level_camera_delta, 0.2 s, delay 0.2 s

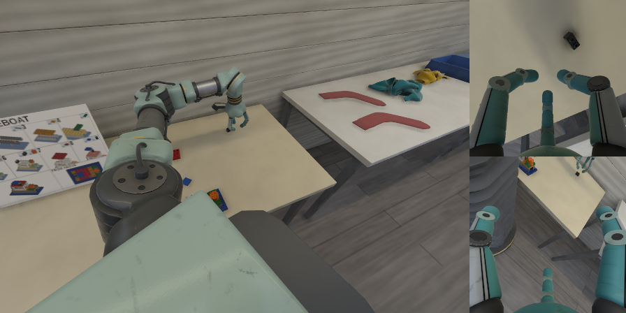R 394 299 22, -58 56 59, 73 2 69, 142, tips 0 -82 147, 71 41 147, -71 41 147. L 7 482 630, 5 98 18, -47 -14 87, 33, tips 0 25 147, 21 -12 146, -21 -13 146. Base. Camera 574, 0 75 66, 100 0 0

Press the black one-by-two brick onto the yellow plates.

R500500500 L465536562480482504501t500500500i500500500m500500500 B500500500
